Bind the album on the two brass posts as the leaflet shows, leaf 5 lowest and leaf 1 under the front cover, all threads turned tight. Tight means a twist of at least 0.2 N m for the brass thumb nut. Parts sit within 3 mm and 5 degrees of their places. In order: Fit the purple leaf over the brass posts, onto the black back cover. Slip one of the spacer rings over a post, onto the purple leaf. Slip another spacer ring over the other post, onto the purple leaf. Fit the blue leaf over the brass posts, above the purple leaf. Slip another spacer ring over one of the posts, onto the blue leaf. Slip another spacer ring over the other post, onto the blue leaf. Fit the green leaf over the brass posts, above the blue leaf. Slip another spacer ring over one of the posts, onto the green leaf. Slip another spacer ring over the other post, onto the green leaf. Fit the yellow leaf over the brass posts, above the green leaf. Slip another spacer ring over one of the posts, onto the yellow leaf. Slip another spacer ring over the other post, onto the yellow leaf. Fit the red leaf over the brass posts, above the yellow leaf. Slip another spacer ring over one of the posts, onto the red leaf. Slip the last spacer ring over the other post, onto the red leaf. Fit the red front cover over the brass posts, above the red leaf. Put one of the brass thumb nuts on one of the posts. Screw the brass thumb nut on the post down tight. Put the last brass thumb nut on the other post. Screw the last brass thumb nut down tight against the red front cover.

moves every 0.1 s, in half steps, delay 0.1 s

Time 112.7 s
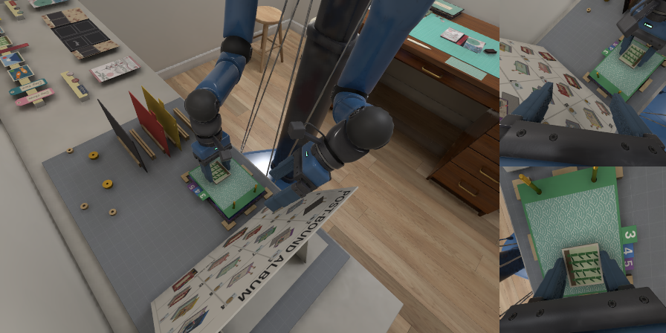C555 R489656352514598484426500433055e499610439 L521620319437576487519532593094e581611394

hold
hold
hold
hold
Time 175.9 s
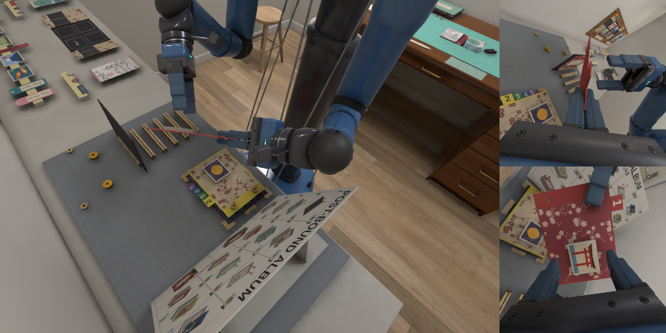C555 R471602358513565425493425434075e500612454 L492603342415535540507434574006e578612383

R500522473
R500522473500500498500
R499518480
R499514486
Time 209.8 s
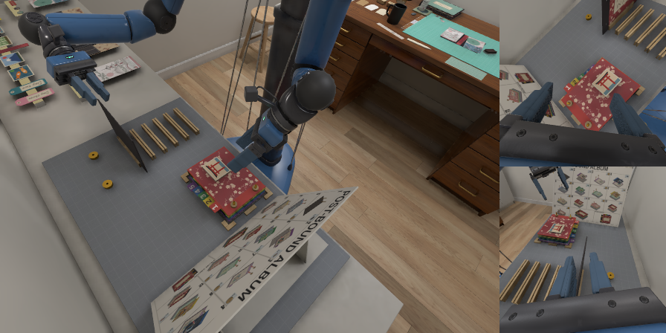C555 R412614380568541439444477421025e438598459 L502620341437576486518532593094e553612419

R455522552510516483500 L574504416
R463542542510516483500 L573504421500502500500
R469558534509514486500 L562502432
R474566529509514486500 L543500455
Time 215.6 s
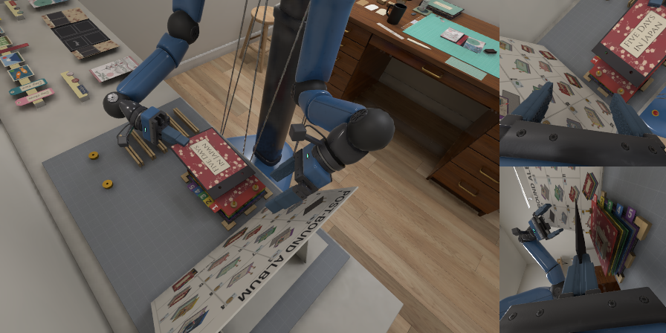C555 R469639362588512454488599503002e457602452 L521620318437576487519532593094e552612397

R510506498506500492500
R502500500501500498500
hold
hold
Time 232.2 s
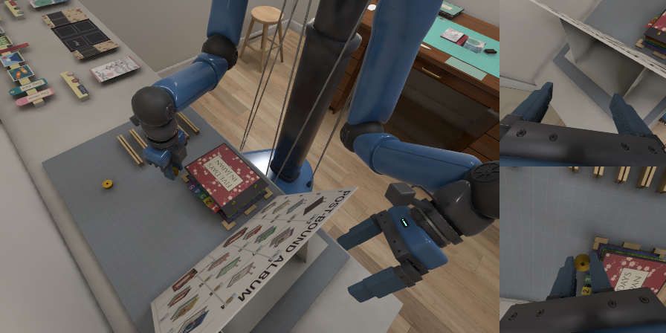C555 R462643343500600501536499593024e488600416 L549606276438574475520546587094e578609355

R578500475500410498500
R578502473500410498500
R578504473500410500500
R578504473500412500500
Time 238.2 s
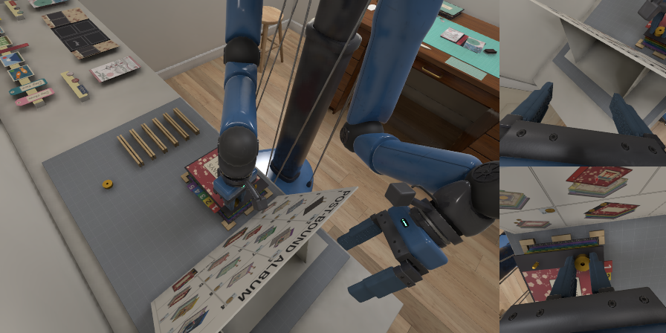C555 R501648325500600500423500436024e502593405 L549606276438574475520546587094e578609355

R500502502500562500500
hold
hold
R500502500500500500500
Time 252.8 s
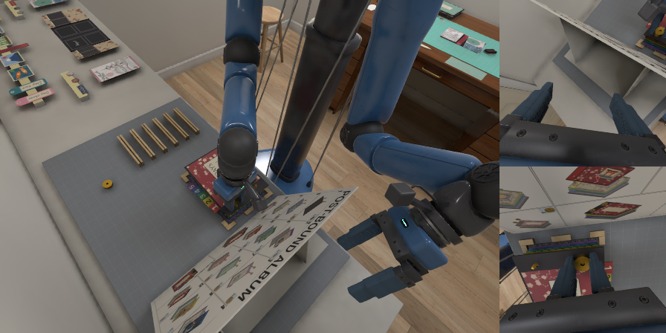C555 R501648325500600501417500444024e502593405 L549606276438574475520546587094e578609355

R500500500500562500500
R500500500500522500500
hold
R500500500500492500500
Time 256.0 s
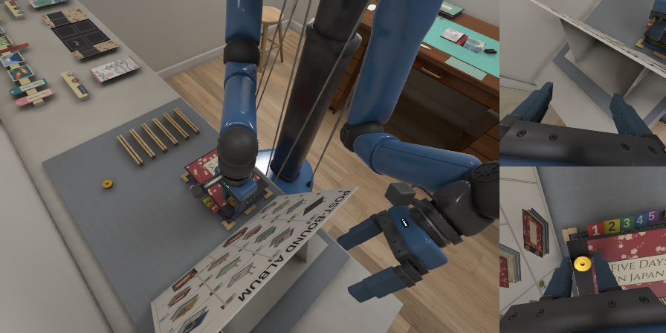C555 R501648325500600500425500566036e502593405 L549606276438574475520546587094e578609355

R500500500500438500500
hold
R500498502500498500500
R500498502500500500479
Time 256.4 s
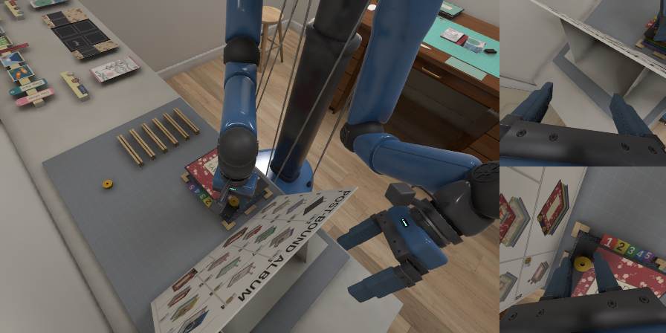C555 R501648325500600500403500523036e502593405 L549606276438574475520546587094e578609355

R500500500
hold
hold
hold
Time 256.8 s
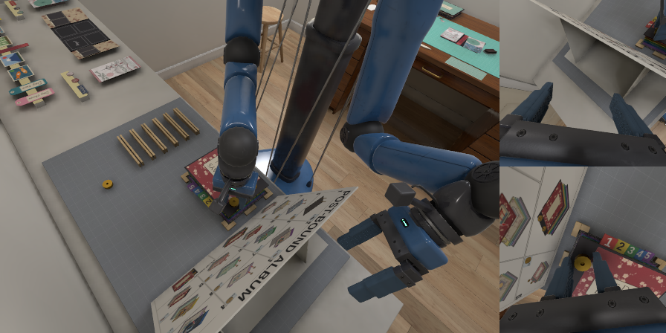C555 R501648325500600500403500523026e502593405 L549606276438574475520546587094e578609355

hold
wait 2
R500500500500546500500
R500500500500592500500
R500500500500606500500
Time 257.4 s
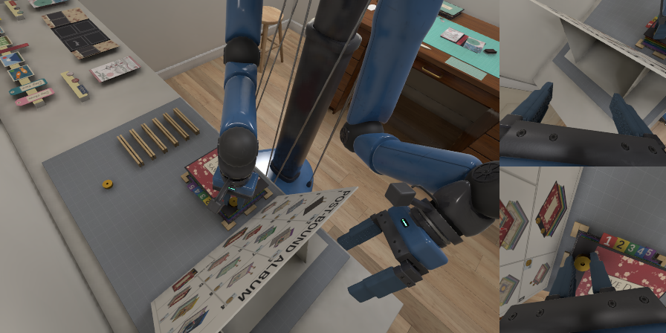C555 R501648325500600500407500537026e502593405 L549606276438574475520546587094e578609355

R500500500500608500500
R500500502500608500500
R500500502500608500500
R500500502500610500500
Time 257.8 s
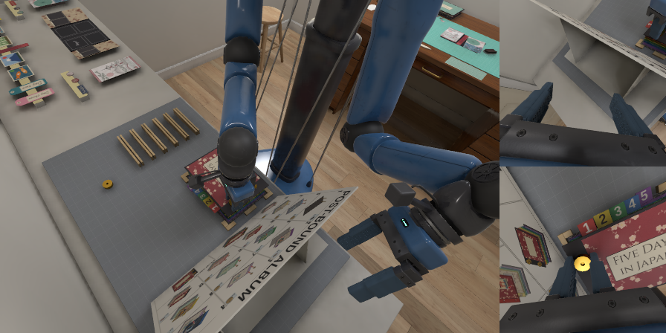C555 R501648325500600500464500593026e502593405 L549606276438574475520546587094e578609355

R500500502500610500500
R498500500500608502500
R498500500500608502500
R500500502500608500500
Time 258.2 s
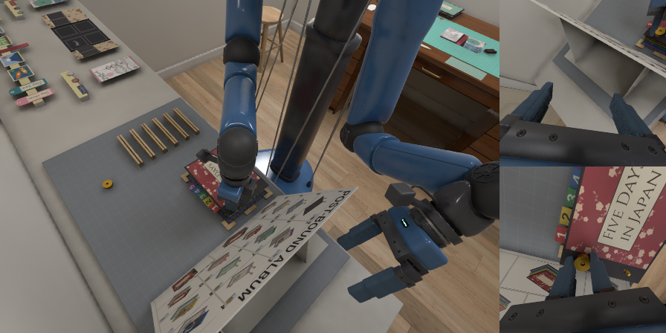C555 R501648325500600501546500589026e502593405 L549606276438574475520546587094e578609355

R500500502500608500500
R500500502500608500500
R500500502500608500500
R500500502500608502500
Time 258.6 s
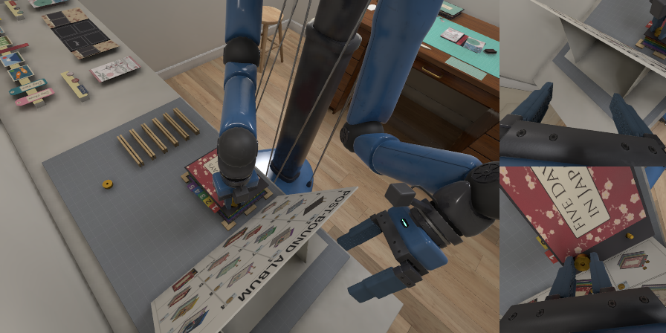C555 R501648325500600501596500526026e502593405 L549606276438574475520546587094e578609355

R500500502500608502500
R500500502500608500500
R500500502500610500500
R500500502500610500500
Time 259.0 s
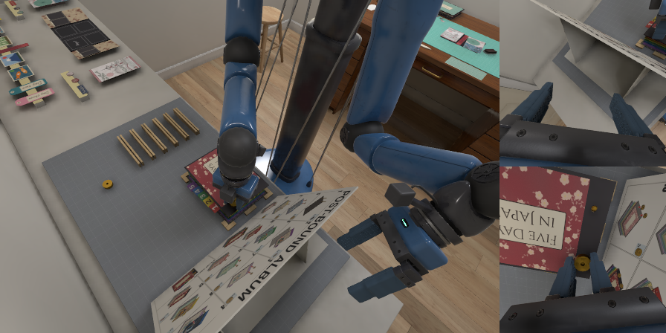C555 R501648325500600501584500446026e502593405 L549606276438574475520546587094e578609355

R500500502500602500500
R500500502500576500500
R500500500500550502500
R500500500500538502500
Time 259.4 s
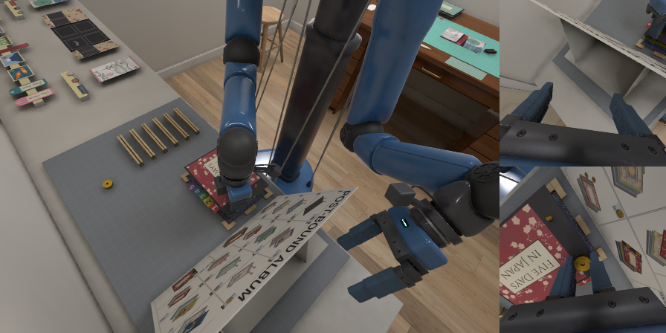C555 R501648325500600500527500404026e502593405 L549606276438574475520546587094e578609355

R500500500500536500500
R500500502500536500500
R500500502500540500500
R500500500500566500500
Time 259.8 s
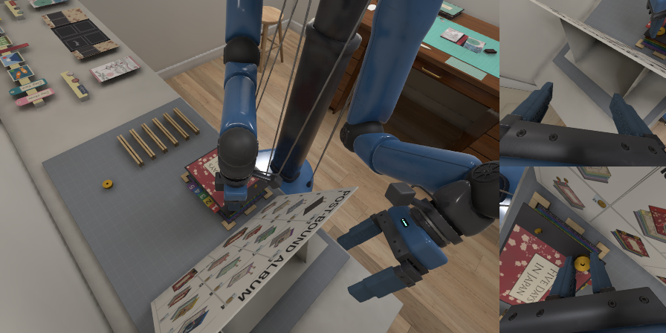C555 R501648325500600501498501400026e502593405 L549606276438574475520546587094e578609355

R500500500500594500500
R500500500500606500500
R500500500500608500500
R500500500500608500500
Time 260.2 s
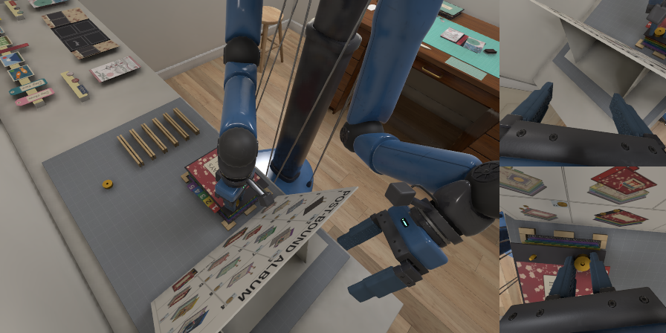C555 R501648325500600501438501422026e502593405 L549606276438574475520546587094e578609355

R500500500500602500510
R500500500500562500500
R500500500500520502500
hold
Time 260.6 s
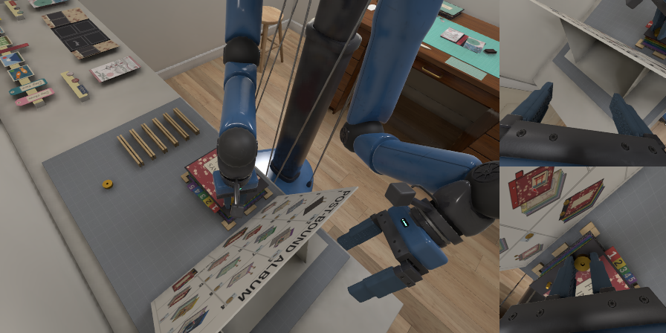C555 R501648325500600501402500478026e502593405 L549606276438574475520546587094e578609355

R500500500500500500500
hold
R499500502500492500500
R500500502500456500500
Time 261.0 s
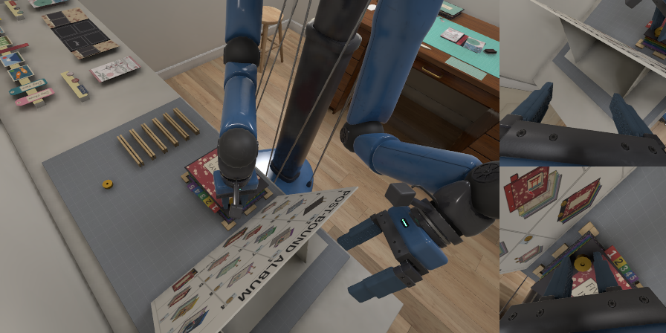C555 R501649325500600501402500480036e502593404 L549606276438574475520546587094e578609355

R500498500500416500500
R500498500500398500500
R500500500500396498500
R500500500500396498500
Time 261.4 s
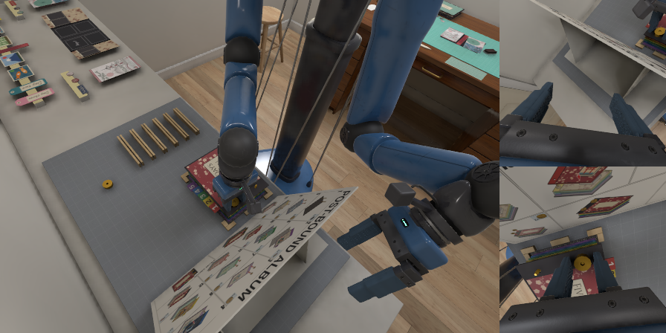C555 R501648325499600501426500432036e502593405 L549606276438574475520546587094e578609355

R500500500500396500500
R500500500500396500500
R500498500500396500500
R500498500500396500500
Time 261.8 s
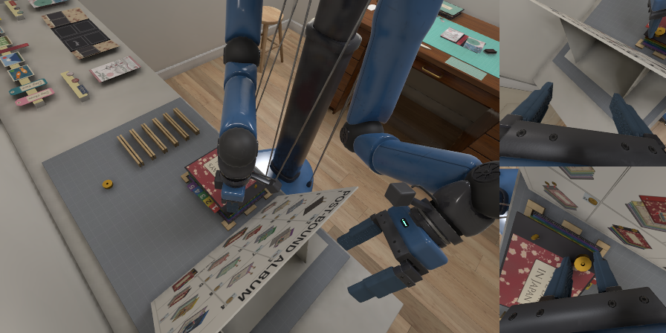C555 R501649325500600500497500400036e502593405 L549606276438574475520546587094e578609355

R500500502500396500500
R500500502502396500500
R500500500502396500500
R500500500500396500500
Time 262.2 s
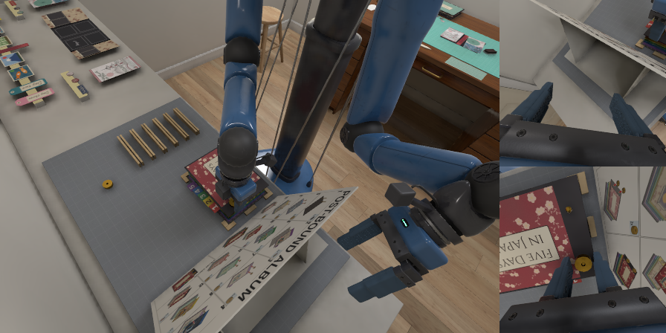C555 R501649325500600501570501429036e502593405 L549606276438574475520546587094e578609355

R500500500500396500500
R500498500500396500500
R500498500500396498500
R500500500500396500500
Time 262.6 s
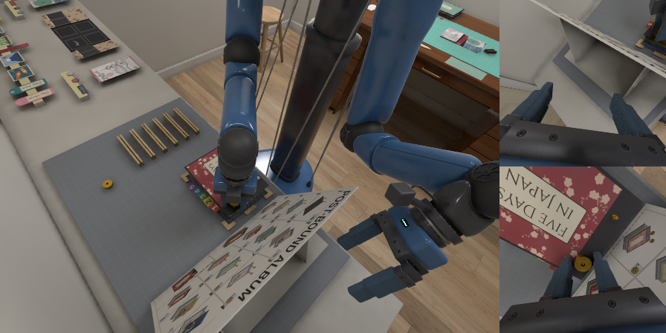C555 R501648325500600500599500511036e502593405 L549606276438574475520546587094e578609355

R500500500500396500500
R500500502500396500500
R500500500500396500500
R500500500500396500500
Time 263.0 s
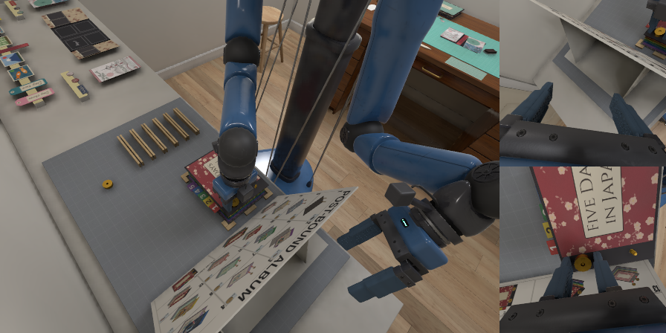C555 R501649325500600500569500572036e502594405 L549606276438574475520546587094e578609355

R500498500500396500500
R500498500500396500500
R500500500500396500500
R500500500500396500500
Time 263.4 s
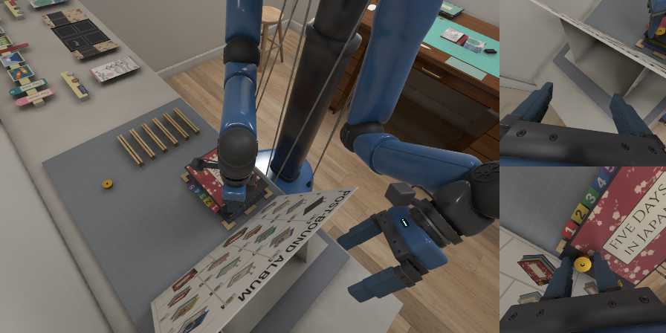C555 R501648325500600500496500600036e502593405 L549606276438574475520546587094e578609355

R500500502500404500500
R500498502500440500500
hold
R500500500
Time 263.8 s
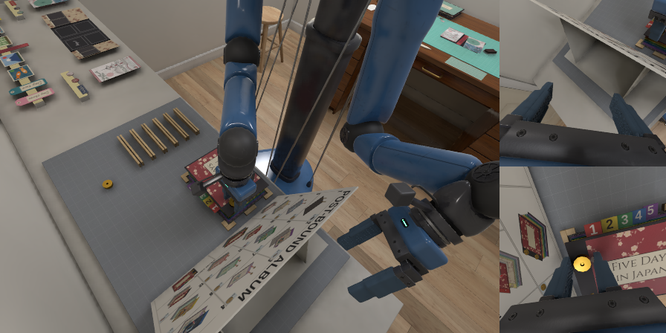C555 R501648325500600500436500577036e502594405 L549606276438574475520546587094e578609355

R500500500500500500479
hold
hold
hold
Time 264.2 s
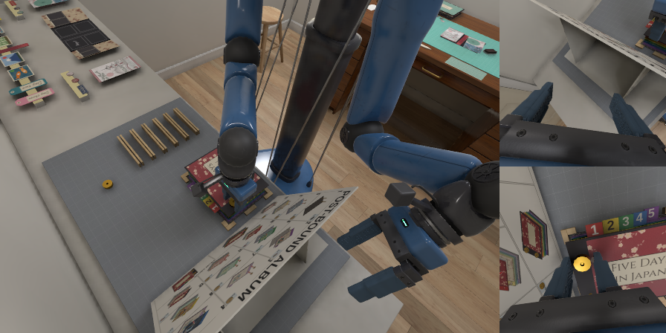C555 R501648325500600500435500576025e502594405 L549606276438574475520546587094e578609355

hold
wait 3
R500500500500534500500
R500500500500568500500
R498500500500578500500
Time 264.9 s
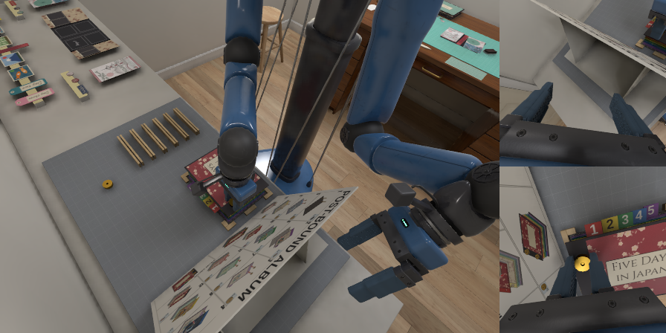C555 R501649325500600500443500582024e502593405 L549606276438574475520546587094e578609355

R498500500500576500500
R498500500500576500500
R498500500500578500500
R498500500500578500500
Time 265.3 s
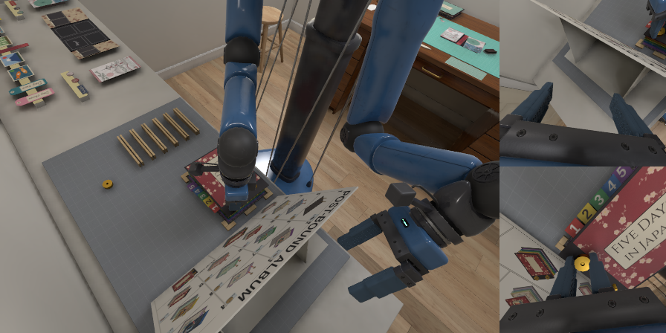C555 R501649325500600500507500600024e502593405 L549606276438574475520546587094e578609355

R500500500500578500500
R500500500500578500500
R498500500500578500500
R499500502500578500500
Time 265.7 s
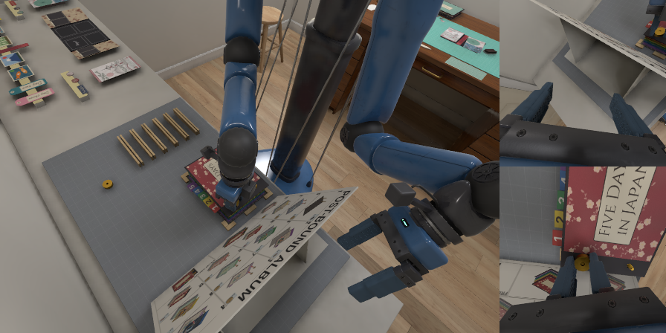C555 R501649325500600500556500583024e502593405 L549606276438574475520546587094e578609355

R499500502500574502500
R499500502500552502500
R500498502500528500500
R500498502500518500500
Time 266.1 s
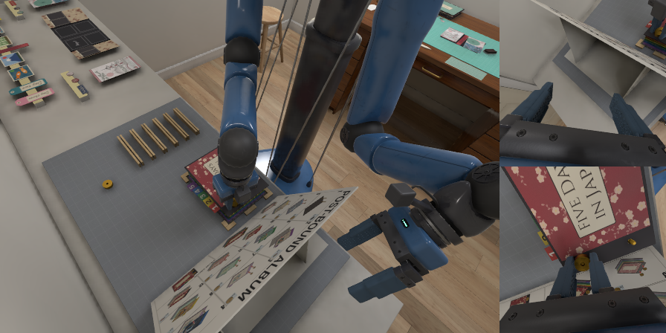C555 R501649325500600500590500544024e502593405 L549606276438574475520546587094e578609355

R500500500500518500500
R498498500500518500500
R498498500500520500500
R498500500500532500500
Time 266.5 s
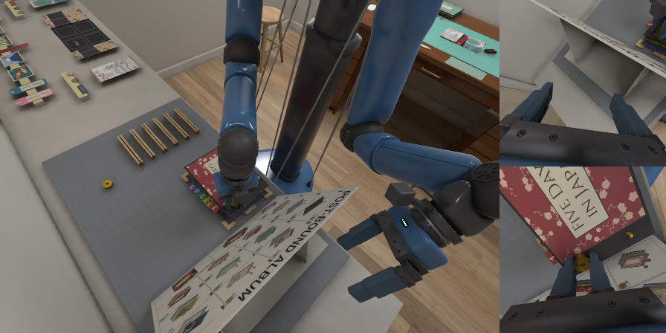C555 R501649325500600500595500531024e502593405 L549606276438574475520546587094e578609355

R500500500500542500500
R500498502500536500500
R500498502500524500500
R500500502500518500500
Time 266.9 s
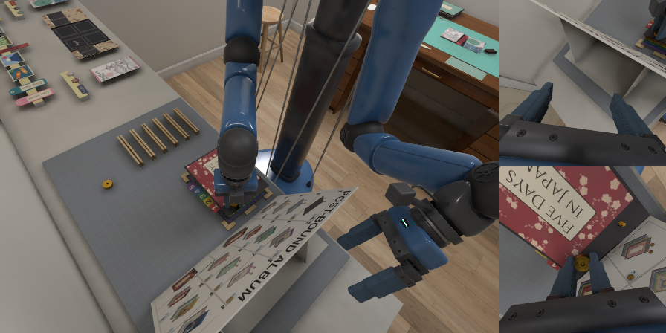C555 R501649325500600500600500506024e502593405 L549606276438574475520546587094e578609355

R500500500500518500500
R498498500500518500500
R498498500500518500500
R500498500500518500500
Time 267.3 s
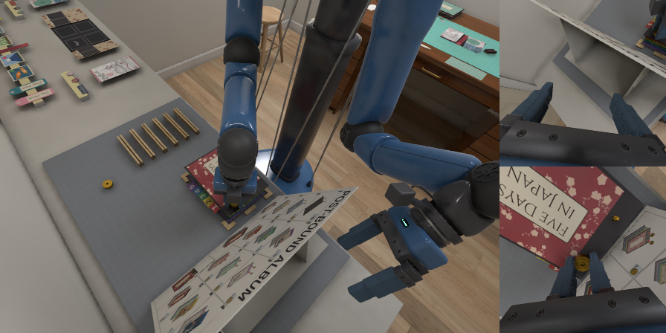C555 R501649325500600500600500491024e502593405 L549606276438574475520546587094e578609355

R500500502500518500500
R500498502500518500500
R500498502500518500500
R500498502500518500500
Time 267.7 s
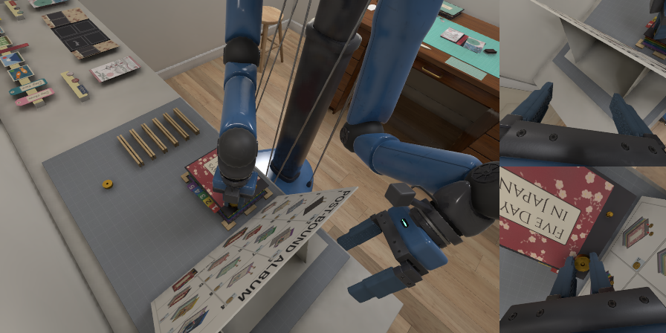C555 R501649325500600500597500478024e502593405 L549606276438574475520546587094e578609355

R500498502500518500500
R500498500500494500500
hold
hold
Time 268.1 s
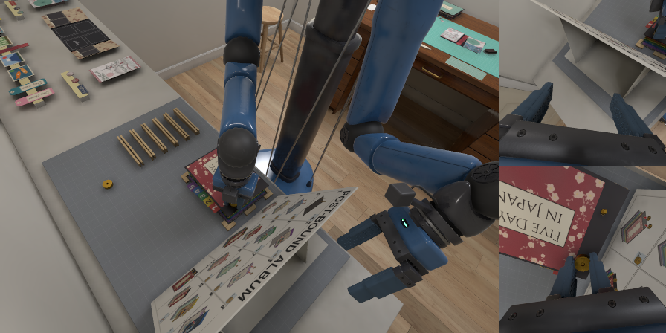C555 R501649325500600501596500473024e502593405 L549606276438574475520546587094e578609355

hold
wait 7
R500498500500504500500
R500498500500516500500
R500498502500528500500
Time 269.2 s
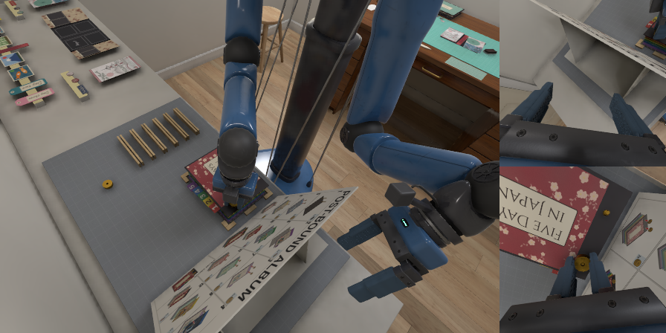C555 R501649325500600501596500473024e502593405 L549606276438574475520546587094e578609355

R500498502500528500500
R500500502500520500500
R500500502500514500500
R500498502500512500500
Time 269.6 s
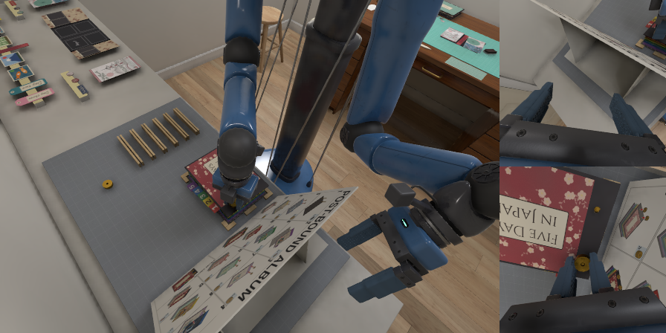C555 R501649325500600500591500458024e502593405 L549606276438574475520546587094e578609355

R500500500500498500500
hold
hold
hold
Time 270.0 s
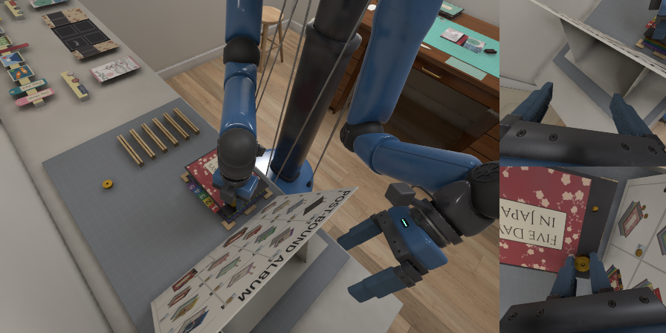C555 R501649325500600500590500456024e502593405 L549606276438574475520546587094e578609355

hold
R500500500500500500514
hold
hold
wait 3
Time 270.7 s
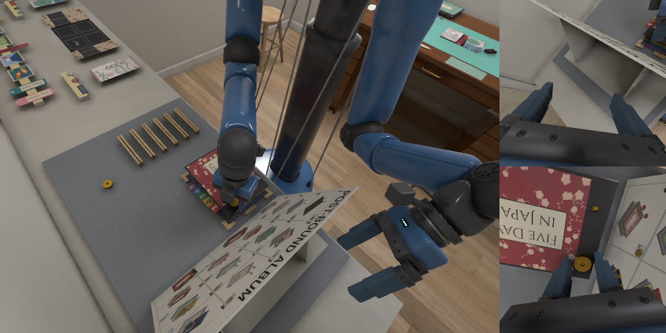C555 R501649325500600500590500456038e502593405 L549606276438574475520546587094e578609355

hold
R500498500500498500500
R500498502500496500500
hold
hold
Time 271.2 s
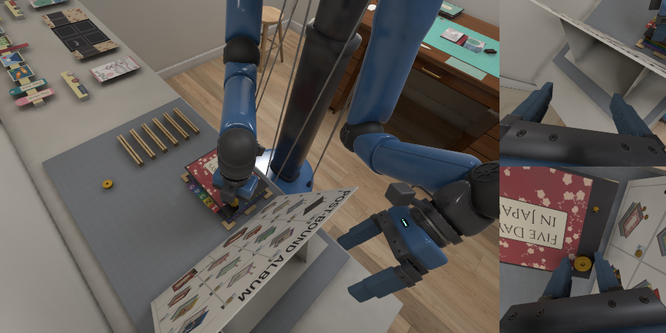C555 R501649325500600500591500458038e502593405 L549606276438574475520546587094e578609355

R500500500
hold
hold
R500500500500500500462
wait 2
R500498500
hold
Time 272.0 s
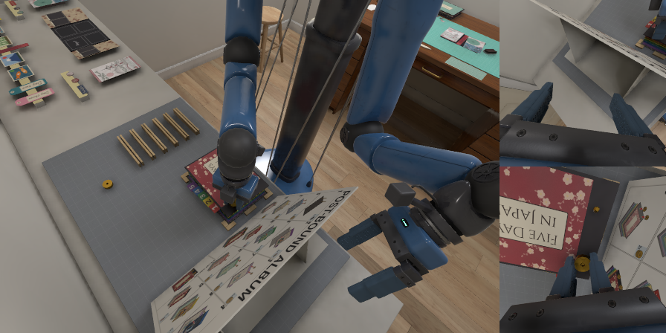C555 R501649325500600501591500458025e502593405 L549606276438574475520546587094e578609355

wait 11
R500498500500504500500
R500498500500512500500
R500498500500520500500
R500498500500520500500
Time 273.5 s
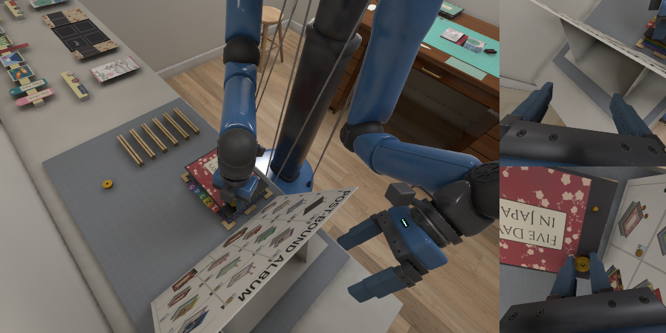C555 R501649325500600501589500455024e502593405 L549606276438574475520546587094e578609355

R500500500500496500500
hold
hold
hold
